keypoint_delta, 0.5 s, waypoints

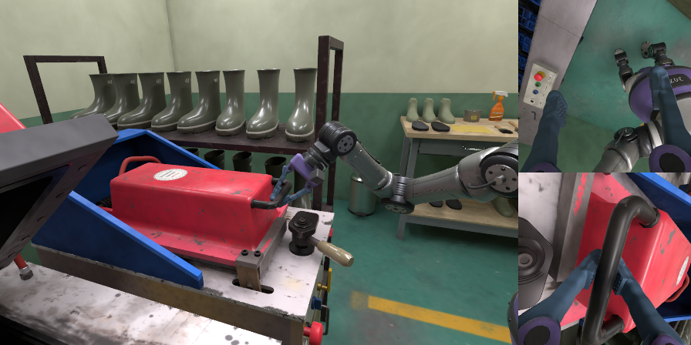R 36 324 655, -70 71 -10, -70 -66 27, 4. L 370 38 -107, 0 100 0, -41 0 91, 100. Camera 1384, -1 36 93, 100 3 0

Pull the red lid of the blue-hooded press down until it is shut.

R497509497529527491477481510 L499501500500499499500499499
